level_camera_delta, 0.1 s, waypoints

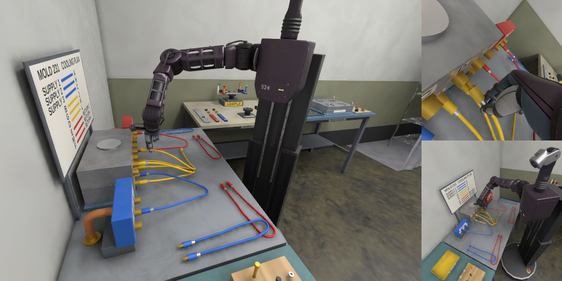R -246 449 797, 6 99 -9, -39 11 92, 4, tips 14 26 106, 21 44 106, 5 42 107, -9 36 47, -18 35 43. Base. Camera 572, 3 44 90, 100 -7 0

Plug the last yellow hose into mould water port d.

R503502502500502500496t500521494i497490496m499490495r500499500l501499500 B500500500
